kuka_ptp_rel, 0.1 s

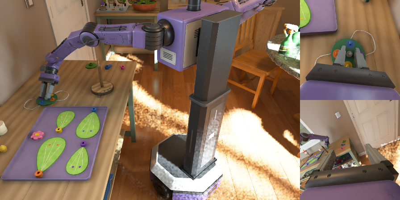R joints 53 134 77 133 44 -66 70, 303 -361 993, 72 69 -7, 64 -71 -29, 94. L joints 95 39 15 43 88 82 98, 487 664 810, -36 57 -74, 85 53 0, 28. Torso joints 732. Base. Camera -678 894 1507, 62 -52 -58, -65 -76 -1

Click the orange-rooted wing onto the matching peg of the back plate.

L: PTP_REL {A1 3.09, A2 1.17, A3 -1.21, A4 3.14, A5 -1.18, A6 -0.03, A7 0.64}
